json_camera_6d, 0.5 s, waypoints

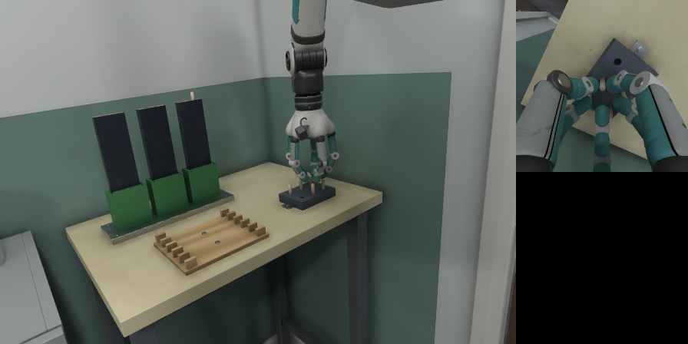R 125 4 814, 10 95 31, -32 -26 91, 26, tips 0 -20 146, 20 -6 147, 13 17 146, -12 17 146, -19 -6 147. Base. Camera 337, -10 -95 -31
{"arm": {"position": [0.125, 0.004, 0.814], "rotation": [-0.942, 0.190, -0.278, -0.322, -0.264, 0.909], "gripper": 0.026, "thumb": [0.000, -0.020, 0.146], "index": [0.020, -0.006, 0.147], "middle": [0.013, 0.017, 0.146], "ring": [-0.012, 0.017, 0.146], "little": [-0.019, -0.006, 0.147]}, "base": [0.000, 0.000, 0.000]}

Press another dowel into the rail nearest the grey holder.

{"arm": {"position": [0.127, 0.024, 0.821], "rotation": [-0.939, 0.192, -0.286, -0.329, -0.259, 0.908], "gripper": 0.009, "thumb": [0.000, -0.011, 0.147], "index": [0.011, -0.003, 0.147], "middle": [0.007, 0.010, 0.147], "ring": [-0.007, 0.010, 0.146], "little": [-0.010, -0.003, 0.147]}, "base": [0.000, 0.000, 0.000]}
